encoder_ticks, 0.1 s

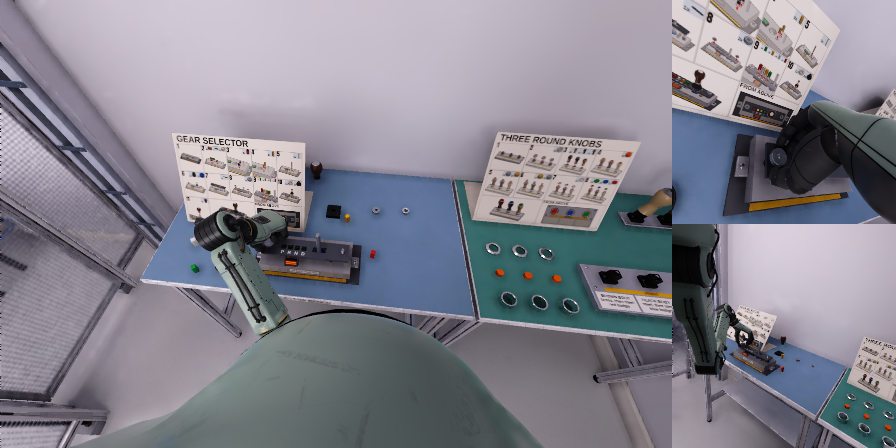R joints -43 13 112 -36 -106 53, 514 253 939, 0 0 -100, 90 -45 0, 36, tips 19 28 148, 30 83 149, 8 83 149, -14 49 76. Torso joints 677. Base. Camera 101 9 1647, 58 6 -81, 11 -99 0
1564,2194,3326,1639,838,2649,36,19,28,148,30,83,149,8,83,149,-14,49,76,677,0,0,2048

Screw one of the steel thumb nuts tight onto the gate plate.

1559,2195,3321,1629,830,2665,36,20,28,149,30,84,150,8,85,150,-14,49,79,677,0,0,2048
